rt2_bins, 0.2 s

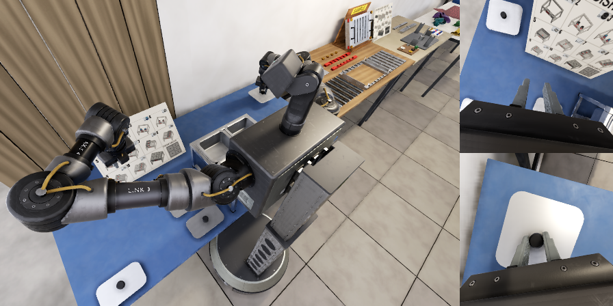R 624 -590 85, 15 -27 -95, -88 -48 0, 27. L 436 439 302, 31 5 -95, 17 -99 0, 28. Base. Camera -166 466 987, 44 -44 -78, -64 -76 7

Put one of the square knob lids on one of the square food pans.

0 123 153 143 128 128 159 224 128 128 128 128 128 128 189 128 128 128
